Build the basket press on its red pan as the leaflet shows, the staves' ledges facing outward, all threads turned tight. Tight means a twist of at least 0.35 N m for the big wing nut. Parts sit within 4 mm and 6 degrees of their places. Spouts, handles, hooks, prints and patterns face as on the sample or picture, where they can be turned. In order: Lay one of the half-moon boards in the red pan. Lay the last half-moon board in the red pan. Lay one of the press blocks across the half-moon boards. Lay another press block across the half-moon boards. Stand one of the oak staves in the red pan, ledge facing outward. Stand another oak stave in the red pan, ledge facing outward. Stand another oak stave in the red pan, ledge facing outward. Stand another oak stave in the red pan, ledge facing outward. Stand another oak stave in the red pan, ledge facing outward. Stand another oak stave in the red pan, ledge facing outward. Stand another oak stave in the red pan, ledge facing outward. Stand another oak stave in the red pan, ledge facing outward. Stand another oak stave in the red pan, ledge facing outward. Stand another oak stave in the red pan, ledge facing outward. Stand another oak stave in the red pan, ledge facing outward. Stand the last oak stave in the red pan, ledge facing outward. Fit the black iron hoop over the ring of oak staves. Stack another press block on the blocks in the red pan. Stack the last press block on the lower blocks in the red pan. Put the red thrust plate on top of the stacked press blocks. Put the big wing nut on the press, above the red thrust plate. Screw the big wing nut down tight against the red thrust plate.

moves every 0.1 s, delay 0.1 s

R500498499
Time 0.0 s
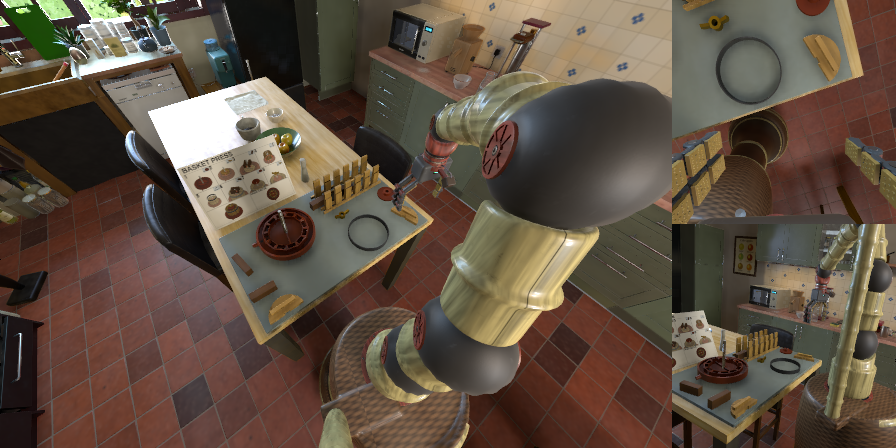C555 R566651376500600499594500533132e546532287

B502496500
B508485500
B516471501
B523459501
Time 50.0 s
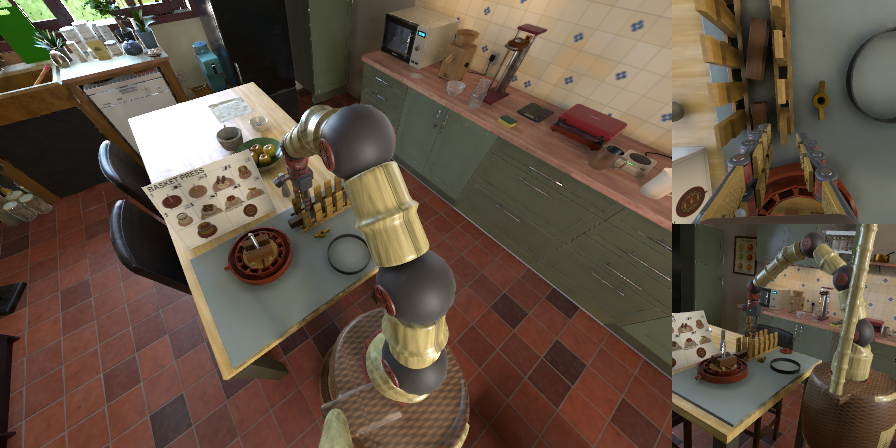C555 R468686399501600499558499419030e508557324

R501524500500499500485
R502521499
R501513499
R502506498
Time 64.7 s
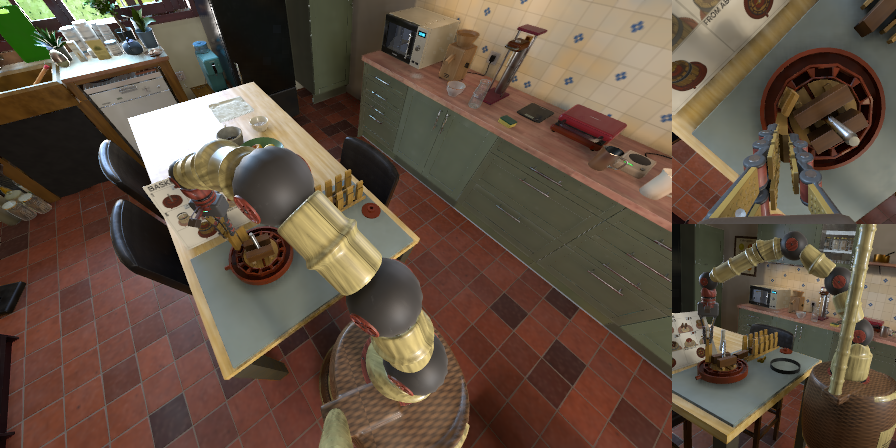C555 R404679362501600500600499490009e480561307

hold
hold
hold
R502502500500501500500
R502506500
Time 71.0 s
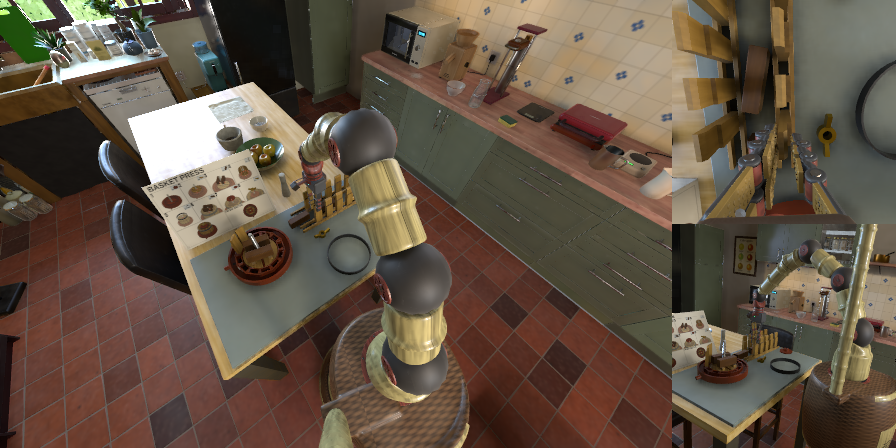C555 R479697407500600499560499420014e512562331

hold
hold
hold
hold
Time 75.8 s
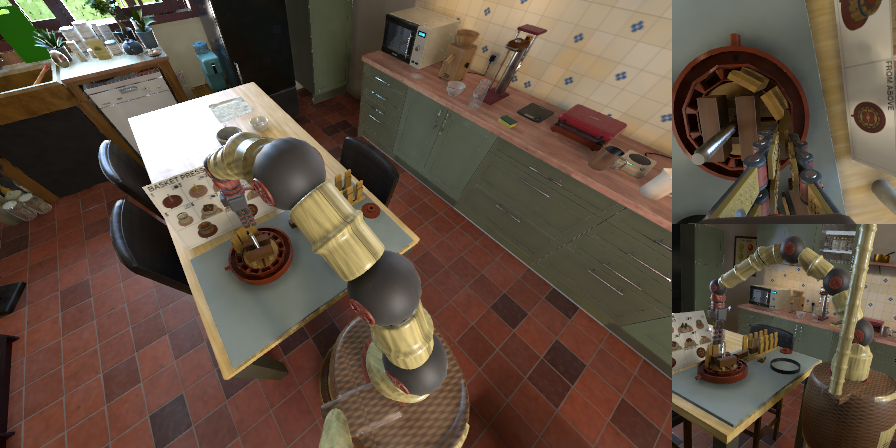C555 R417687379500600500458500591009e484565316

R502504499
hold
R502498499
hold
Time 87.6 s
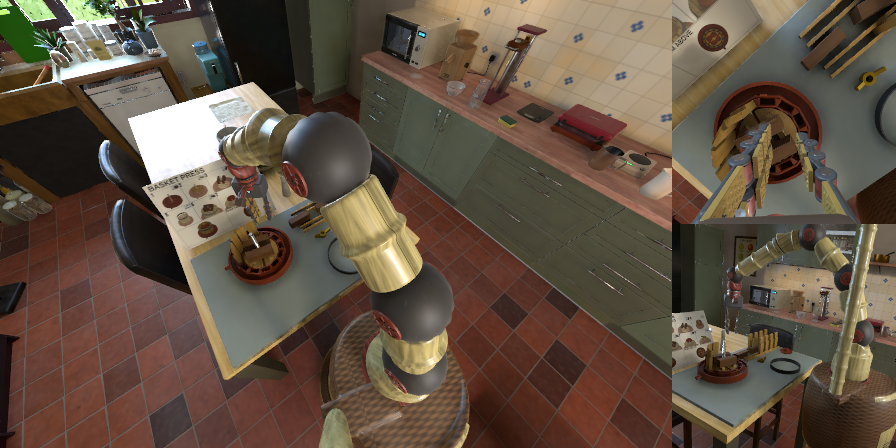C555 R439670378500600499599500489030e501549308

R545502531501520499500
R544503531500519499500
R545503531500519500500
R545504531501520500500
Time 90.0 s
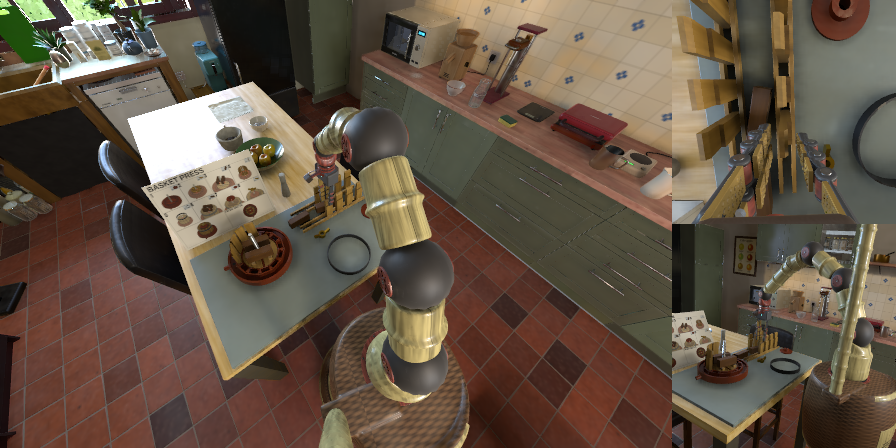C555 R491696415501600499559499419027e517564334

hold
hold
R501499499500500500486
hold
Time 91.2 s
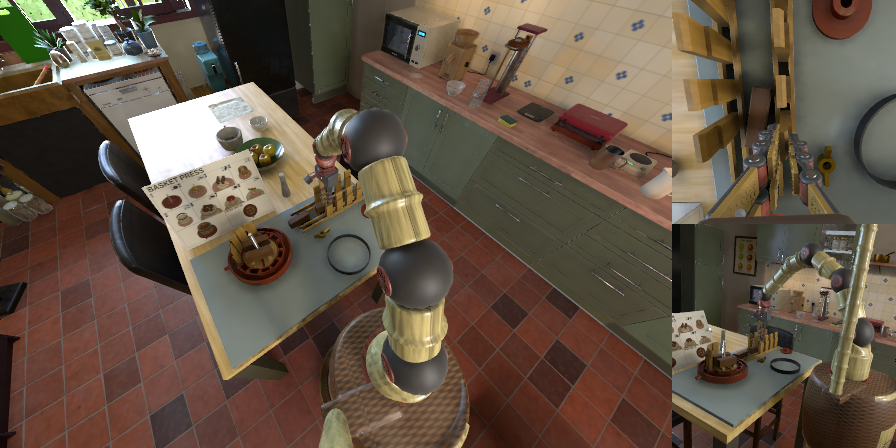C555 R491696415501600499559499419009e517564334

R497473497500495500500
R492471494500490500500
R483474490500481500500
R475480485500473500500
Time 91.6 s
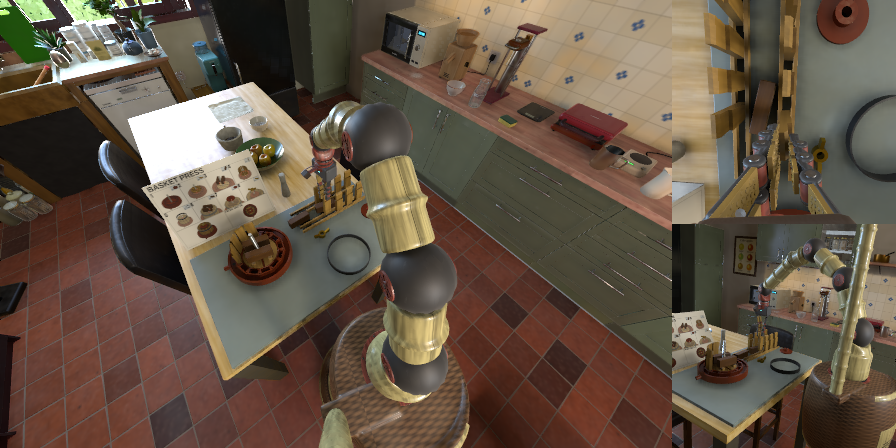C555 R487686414501600500571499429009e516559330

R470486483500469500500
R470490483500469500500
R471493483499468500500
R472494483499468501500
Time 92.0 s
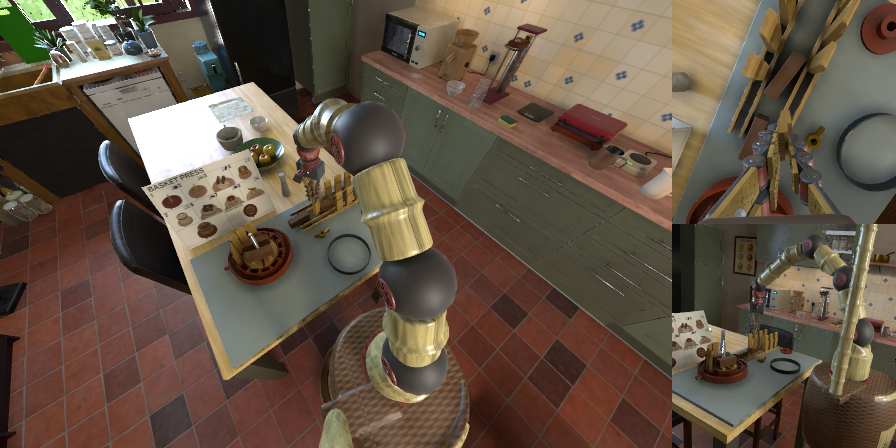C555 R474681407501600500595499467009e512556325

R472495483499468501500
R471495483500468501500
R470496482500468500500
R471497482500468500500
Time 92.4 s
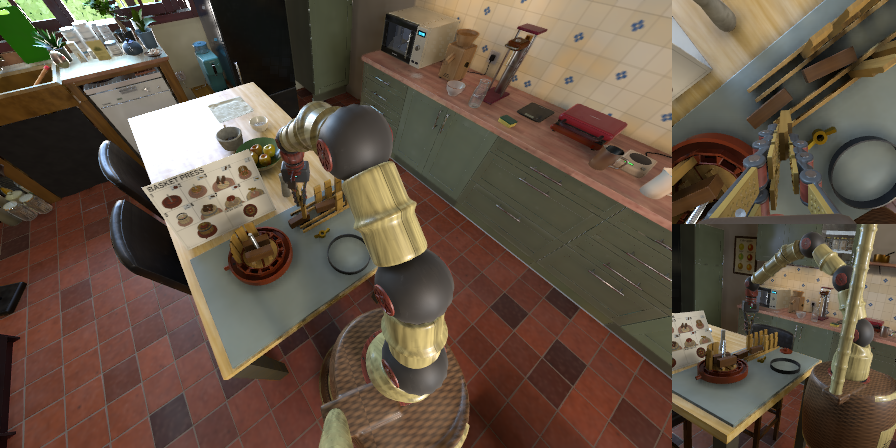C555 R462680400501600500599499513009e506556321

R471497483500467500500
R471497483500467501500
R471497483500468501500
R472497483500468501500
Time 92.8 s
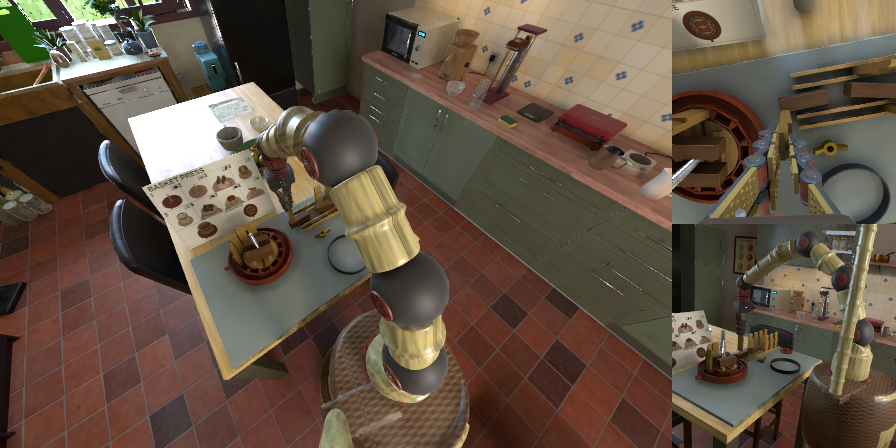C555 R449680393501600500582500557009e501556318

R472497483500468500500
R471497482500468500500
R471497482500468500500
R472498483500468500500
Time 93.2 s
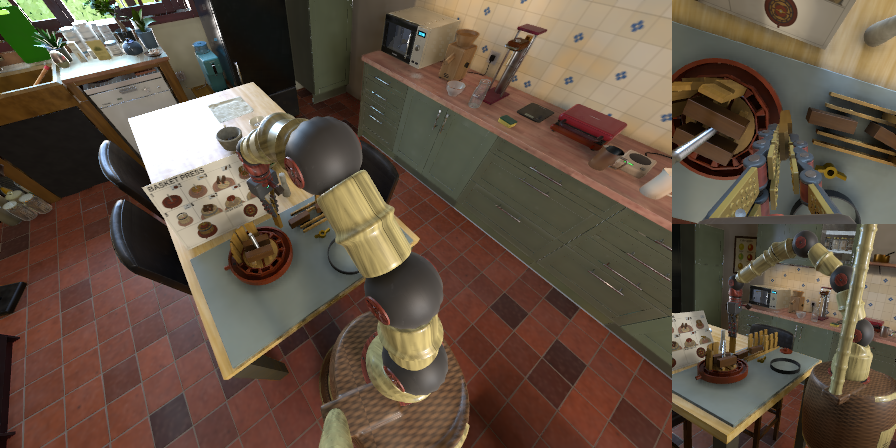C555 R437679386501600500547500588009e496557316

R475499485499471501500
R479500487499476501500
R486501491500483501500
R492501493500489500500
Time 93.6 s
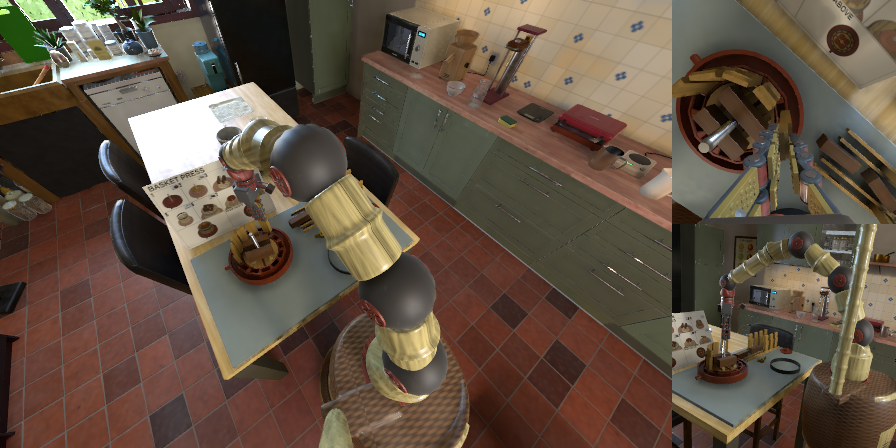C555 R428680381501600499514500599009e491558314

R497499496500495500500
hold
R502498500500500501500
hold
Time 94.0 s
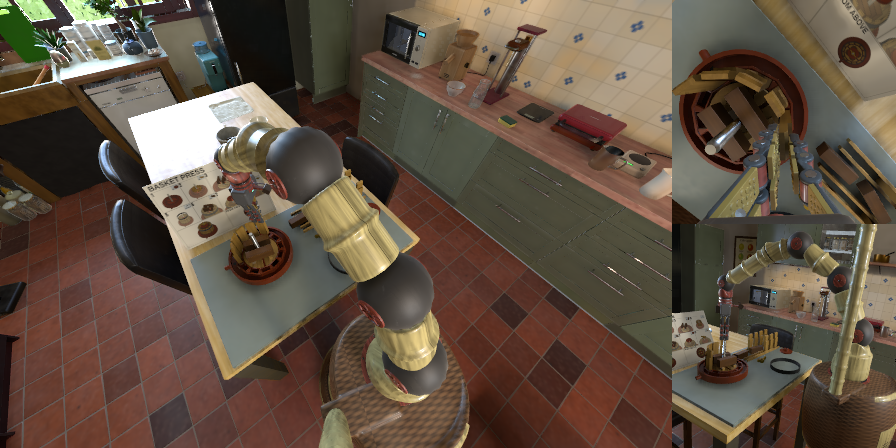C555 R426680380501600499509501600009e491559314

hold
R501502499
R501506498
R502509498
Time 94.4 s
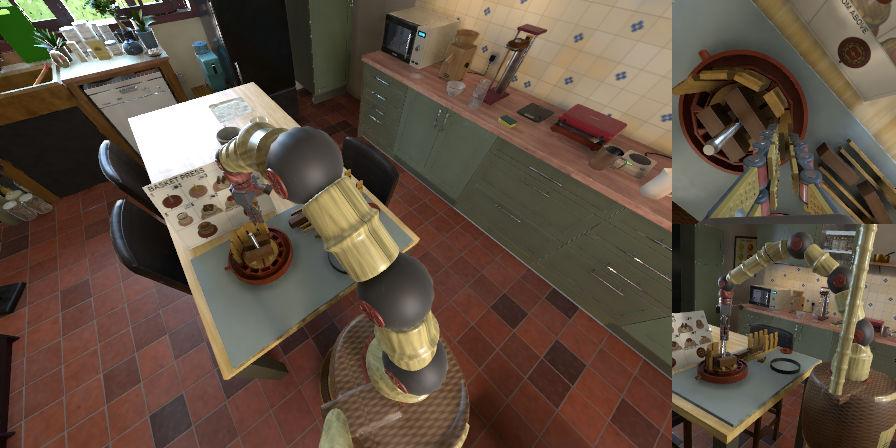C555 R426682380500600499509501600009e490559315

R502509499
R502509500
R502509500
R502509499
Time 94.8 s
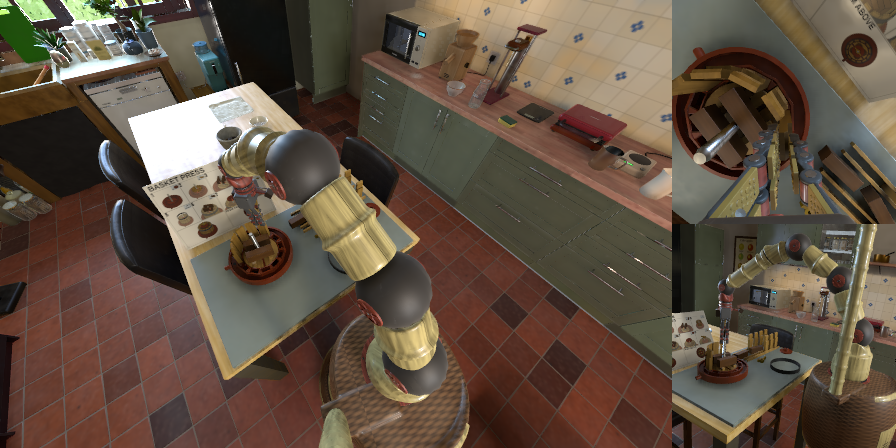C555 R426687380500600499509501600009e489561316

R501507499
R501503499
hold
R502498499
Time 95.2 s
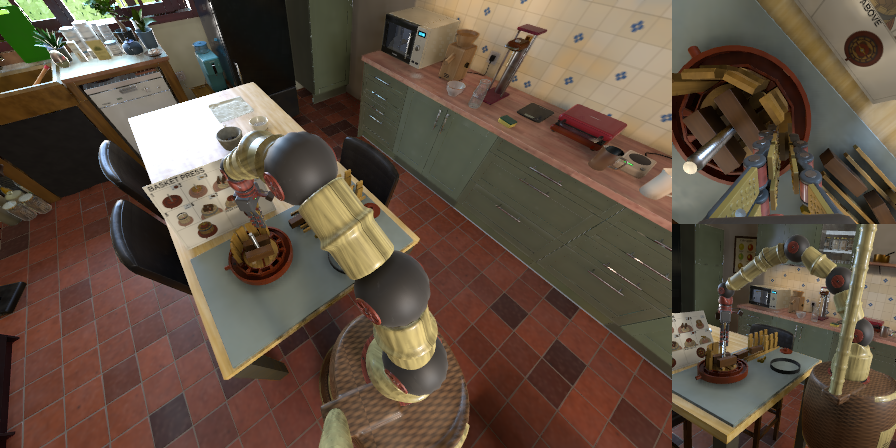C555 R426689380500600499509501600009e489562316

hold
R502498499500500500510
hold
hold
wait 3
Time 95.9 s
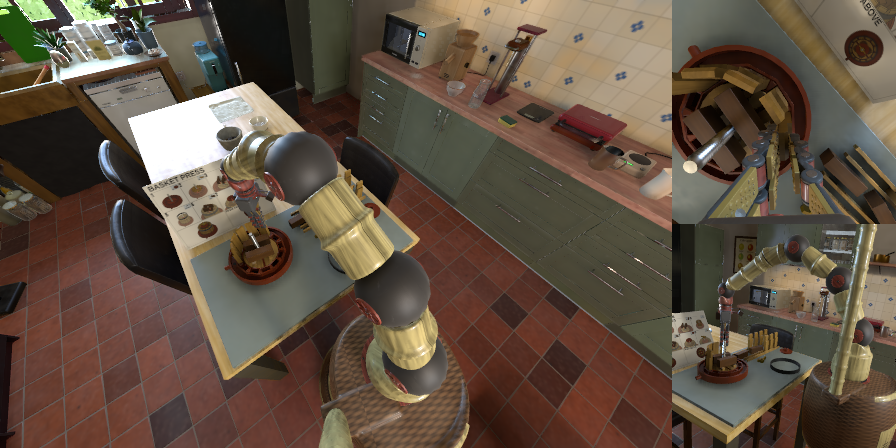C555 R427689380500600499509501600016e489562316

R501497499
R501491499
R502484500
R504477502
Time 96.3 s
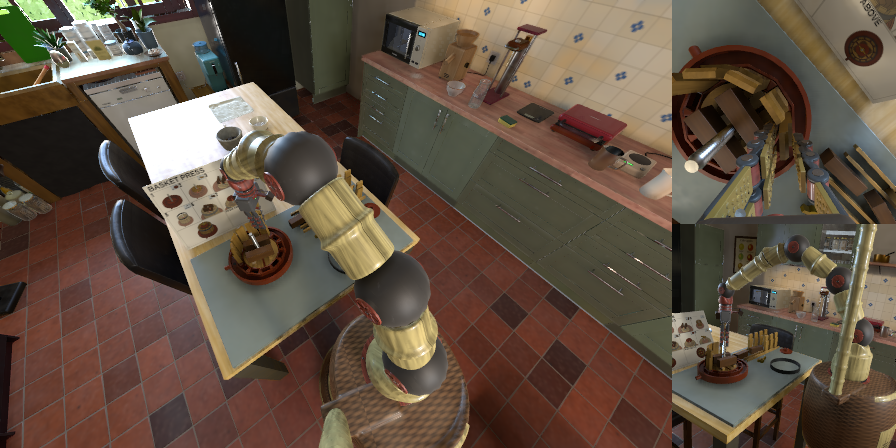C555 R426687380500600499509501600019e489561315

R508475505500498500500
R517478515500494500500
R527485526500490500511
R535493535500487500500
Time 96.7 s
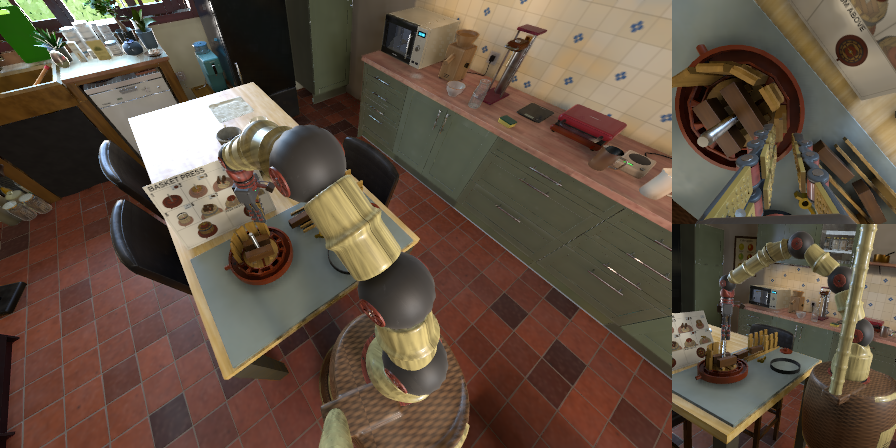C555 R431679385500600499504500600019e494558317

R538497538500485500500
R539499538500485500500
R539500537501485500500
R539501537501485500500
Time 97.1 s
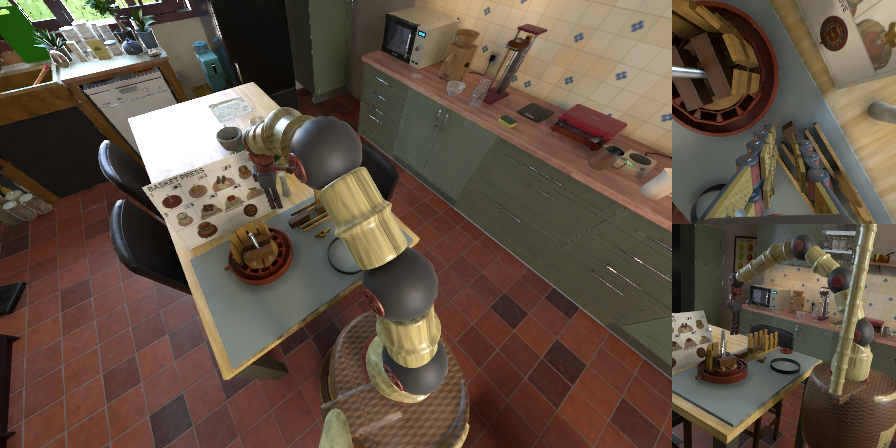C555 R445678400500600499483501598024e500560324

R539501537501485500500
R539502537501486499500
R539503537501486499500
R539504537501486500500
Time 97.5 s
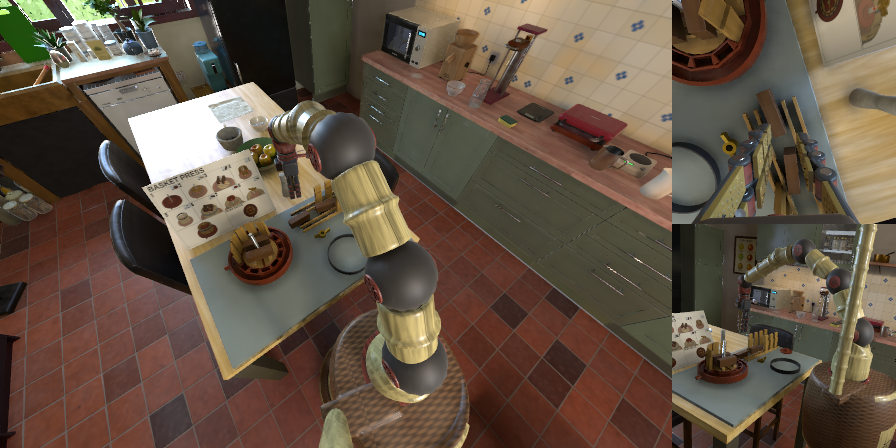C555 R461680416500600499462501593030e506565333

R538504536501486500500
R533504531501487500500
R527505525501490499500
R518506515501494499500
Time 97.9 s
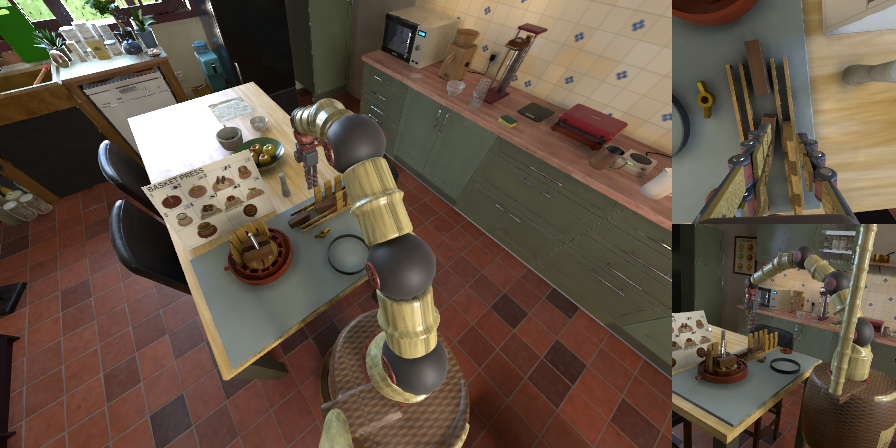C555 R475682430500600499445501584030e510571341

R509507507501497500500
R504504501
R502501499
R501498499500500500500
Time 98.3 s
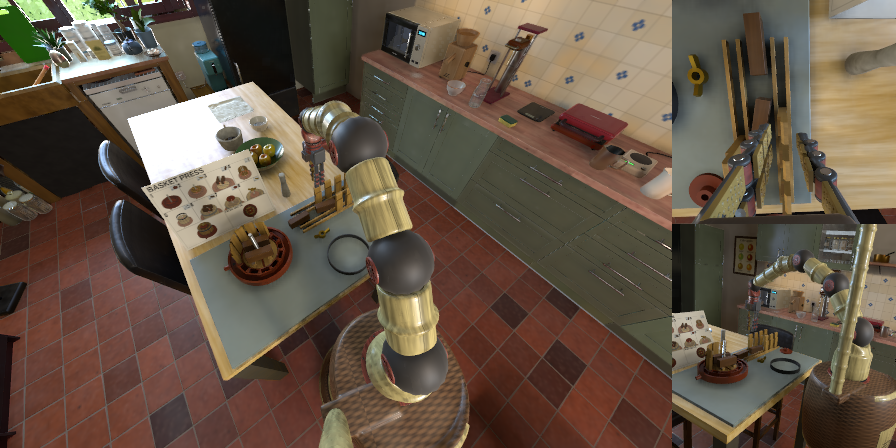C555 R478685434500600499442501581030e512572342

hold
hold
R501504500
R500511500500499500500
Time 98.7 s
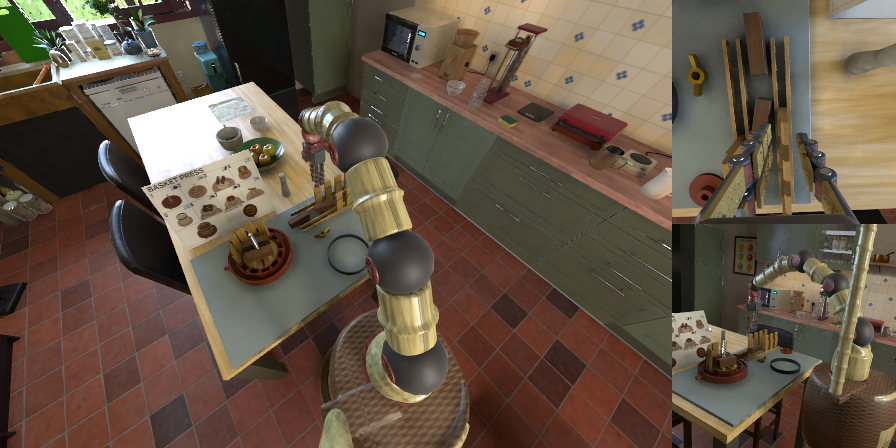C555 R478685434500600499442501581030e511573343

R501520499
R501524499500499500485
R501521499
R501513500
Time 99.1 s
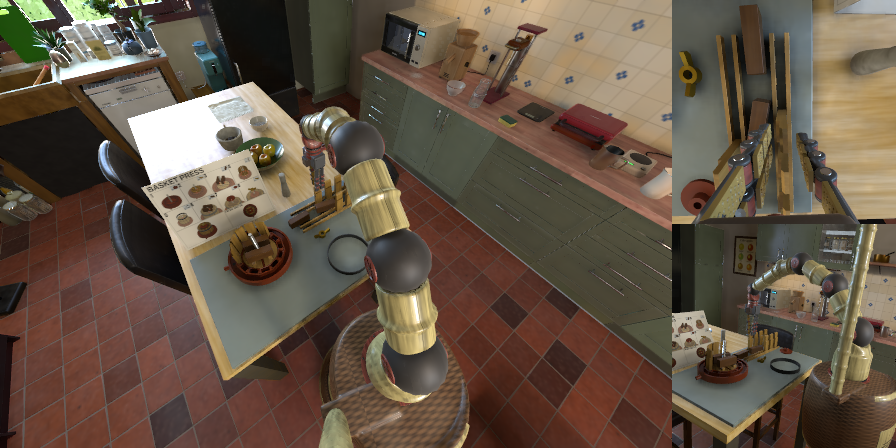C555 R478694434501600498440502580030e510578346

R501505499
R502501498
hold
R502498499500500500485
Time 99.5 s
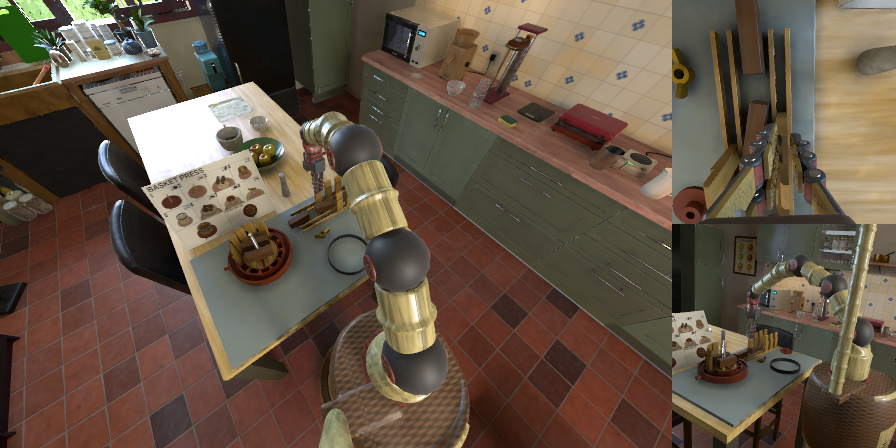C555 R478697434500600499440501580015e510578346

hold
hold
hold
hold
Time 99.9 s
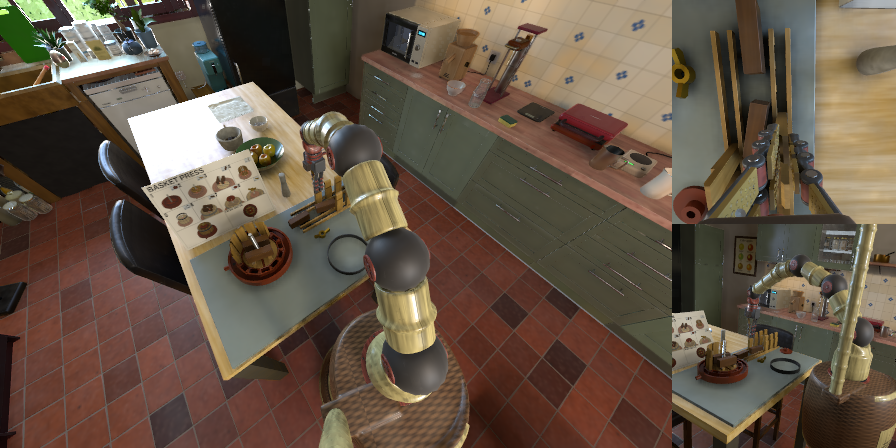C555 R478697434501600499440501580009e510578346

hold
hold
hold
R501490499
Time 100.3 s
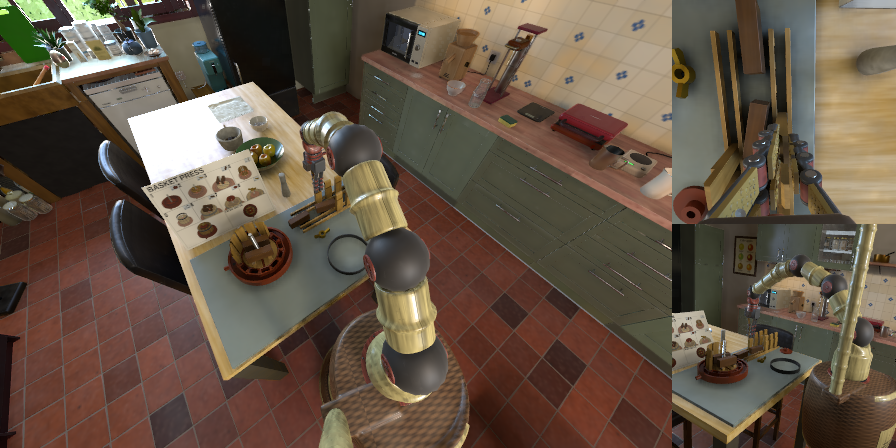C555 R478697434501600499440501580009e510578346

R501482498500501500500
R501474491500503500500
R501473481500505500500
R499473466500508500500
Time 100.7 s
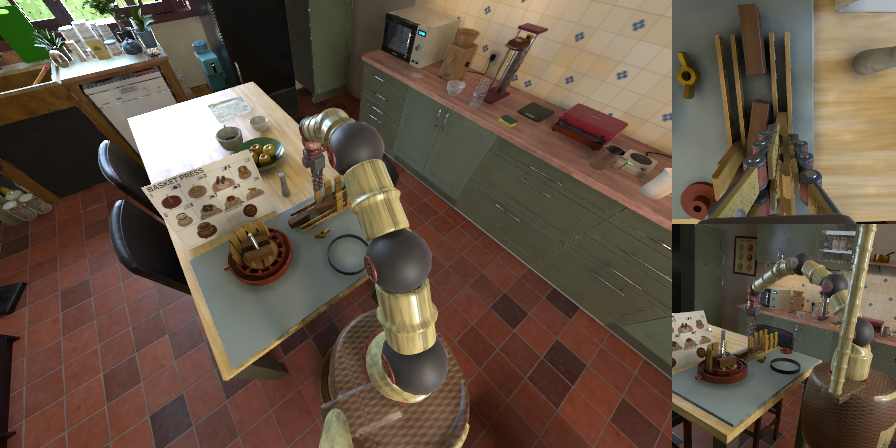C556 R478690431501600499443501582009e511572341

R497476453500512500500
R494479446500514500500
R491481447499515500500
R489484449499516500500
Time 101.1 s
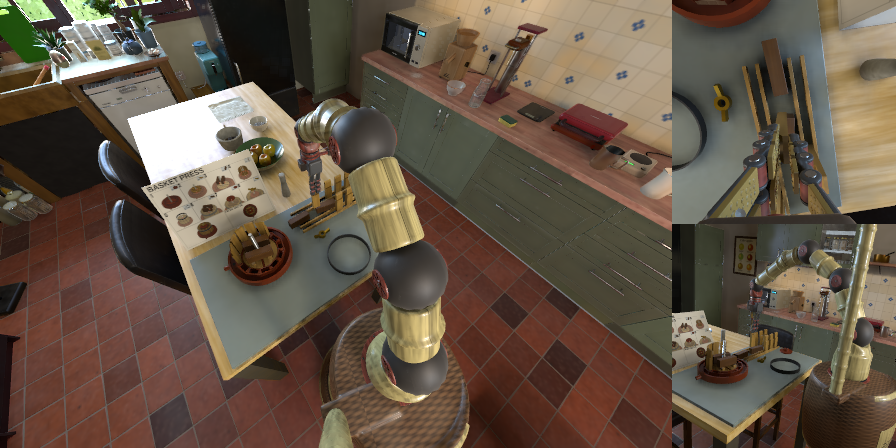C555 R476681413500600501458500591009e512557326

R487485451498516500500
R484485453499515500500
R482485454499515501500
R479486455499516501500
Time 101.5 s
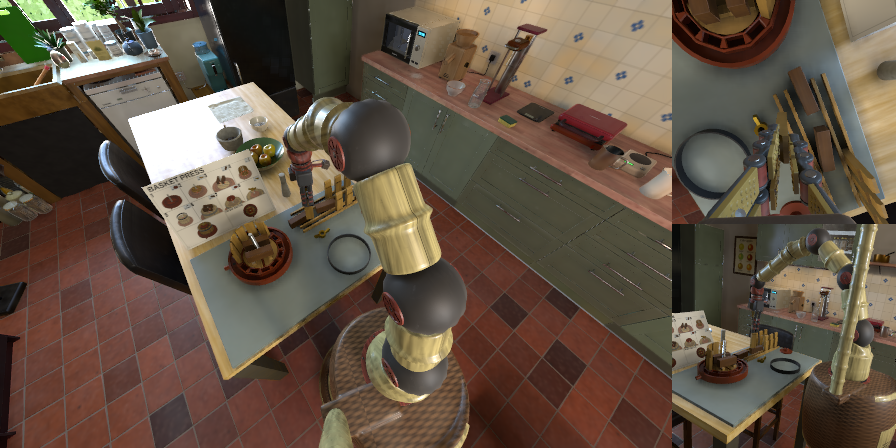C555 R470675394501600500479500598009e512549313

R477486456499516500500
R473486459499516500500
R471486461499516500500
R469485463499515501500
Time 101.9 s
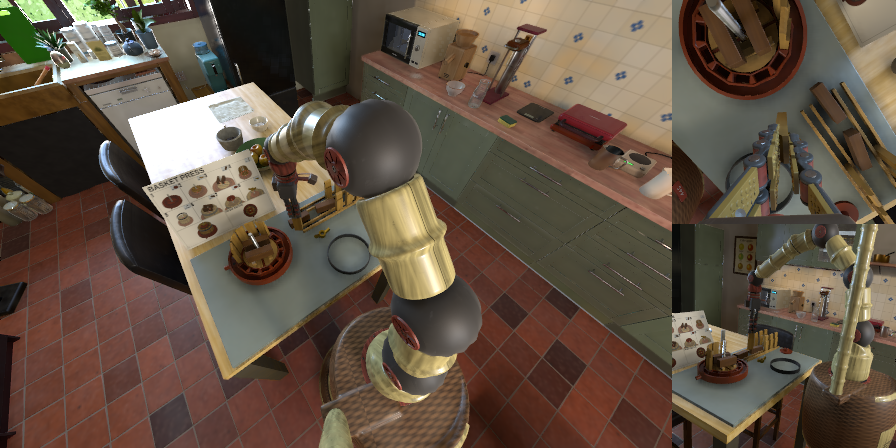C555 R459670376501600500502500600009e511544302

R467485465499515501500
R464486467499516501500
R461486469499516501500
R458487470499516501500
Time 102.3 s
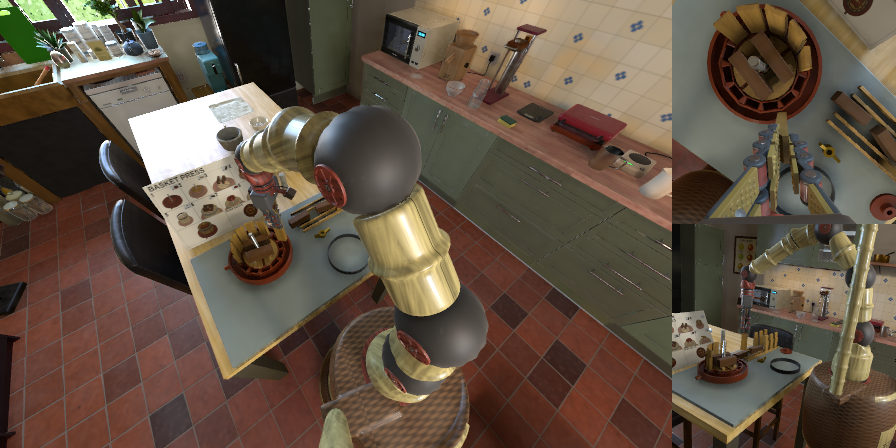C555 R445665362501600500524500597009e507542296

R456489471499515500500
R454494473499515500500
R453501476500515501500
R456515480500514501500
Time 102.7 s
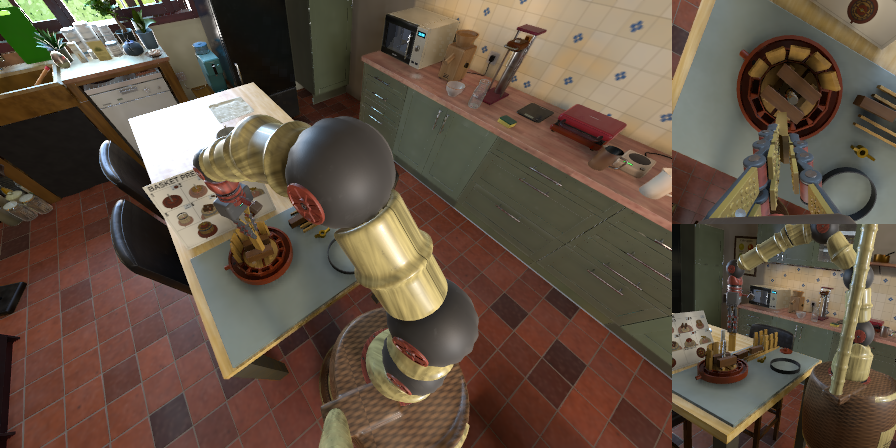C555 R426662351502600500545500589009e499544294

R462527484500512501500
R476535490499508501500
R490536496
R499528499
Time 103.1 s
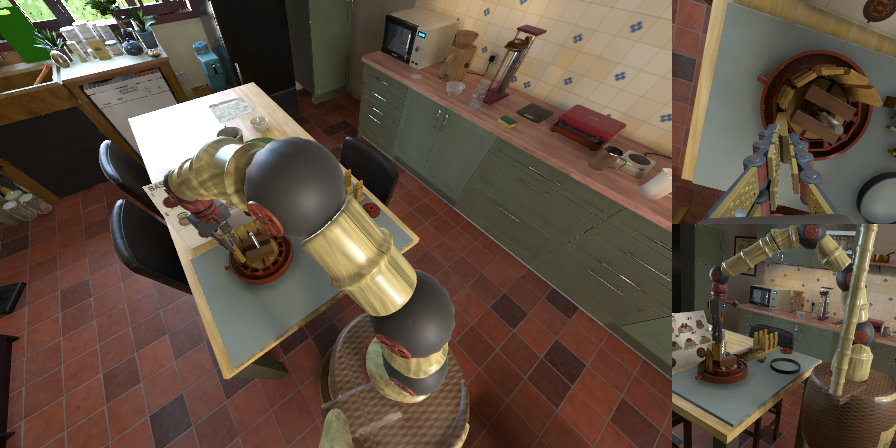C555 R413674345502600499558500581009e489551297

R502518499
R502507499501500501500
hold
hold
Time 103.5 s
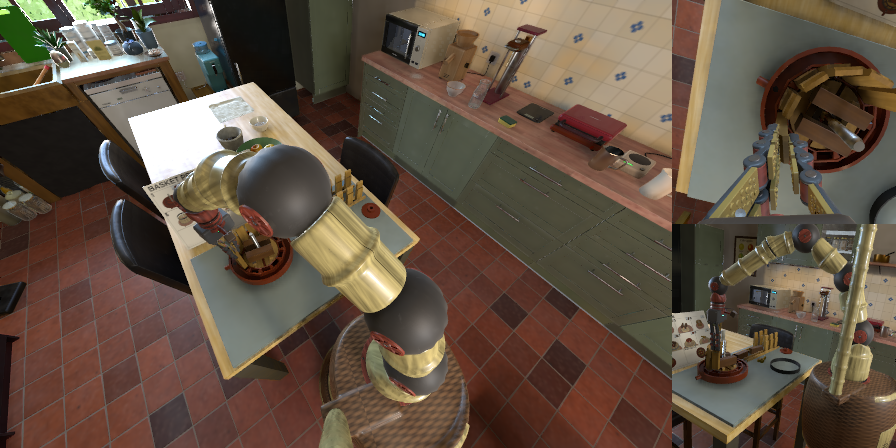C555 R412681345501600500558500581009e487553297

hold
hold
hold
R502498500
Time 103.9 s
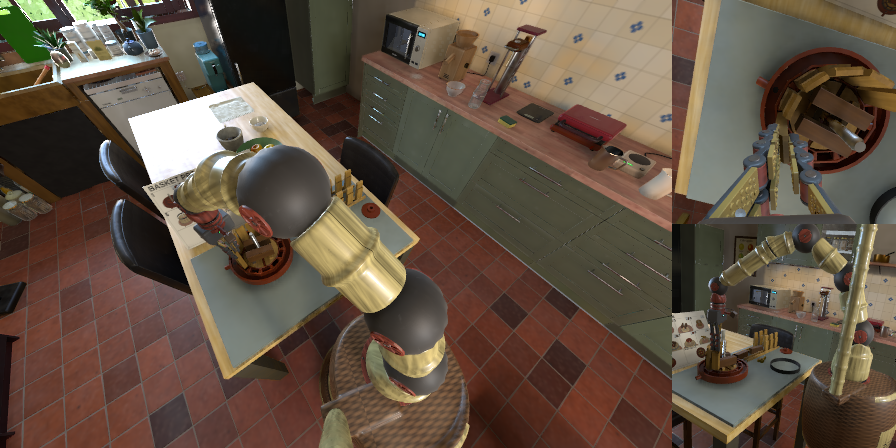C555 R412681345501600500558500581009e487553297

Re492500506
hold
hold
hold
